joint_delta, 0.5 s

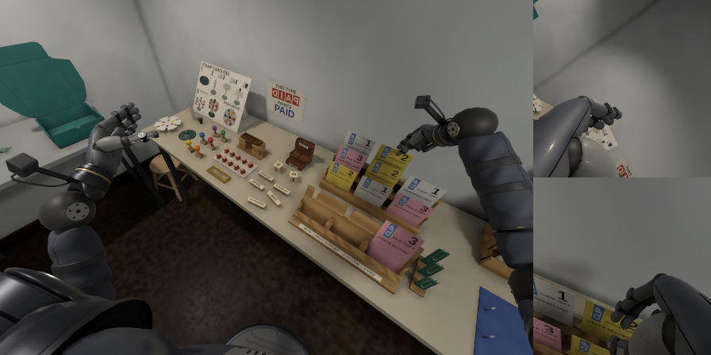R joints 58 32 -35 77 36 -75 53, 722 -255 275, 15 32 -93, 92 -40 1, 14, tips 15 32 125, 23 61 125, 6 61 125, -10 40 66, -21 39 59. L joints -10 13 47 139 58 -41 68, 431 405 438, 84 -53 16, -51 -85 -13, 96, tips 15 12 123, 21 -106 124, 4 -106 125, -13 -107 122, -28 -104 102. Torso joints 772. Camera 126 22 683, 65 19 -74, 28 -96 0

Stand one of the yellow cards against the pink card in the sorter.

R521469476383497590460501t500500500r500500500l500500500 L501501501500500499501500 T499
